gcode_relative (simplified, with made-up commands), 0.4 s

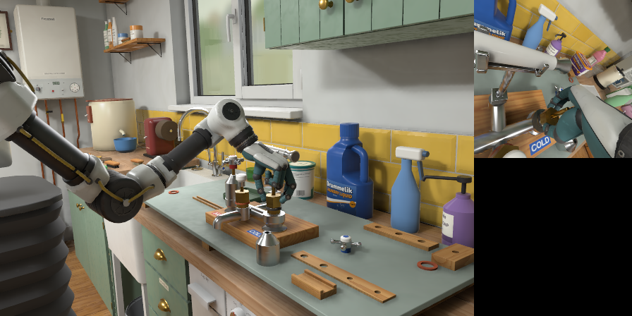R 579 -259 150, 0 0 -100, 63 -77 0, 28, tips 16 25 124, 24 68 125, 6 69 125, -9 41 58, -21 41 53. Base. Camera -68 -944 416, 61 77 -18, 78 -63 -4

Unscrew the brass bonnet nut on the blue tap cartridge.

G91 G1 X-0.2 Y0.3 Z0.1 A0.0 B-0.3 C47.3 S13.5
M100 (ring) -1.0 0.7 -0.3
M100 (little) -0.3 0.8 -1.7
